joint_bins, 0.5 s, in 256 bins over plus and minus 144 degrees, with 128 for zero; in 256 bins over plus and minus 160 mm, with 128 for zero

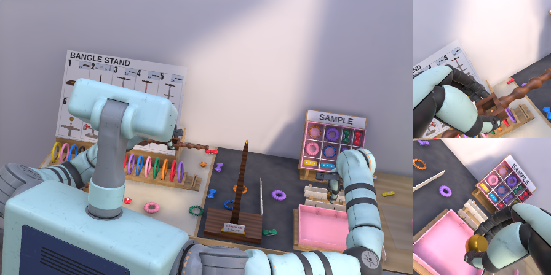R joints 65 66 -31 80 97 -81 28, 651 -353 935, 0 0 -100, 96 28 0, 21, tips 13 23 104, 18 56 105, 3 56 105. L joints 64 26 -22 120 71 -148 127, 564 101 1004, 33 -20 -92, -90 -36 -24, 27, tips 13 -19 104, 17 -58 106, 4 -59 105. Torso joints 172. Base. Camera -542 -430 1801, 79 31 -53, 41 -91 9

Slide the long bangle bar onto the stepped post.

128 128 128 128 128 128 128 20 128 128 128 128 128 128 128 128 128 149 124 119 111 142 124 142 37 128 128 128 128 128 128 128 128 128 128 128 128 128
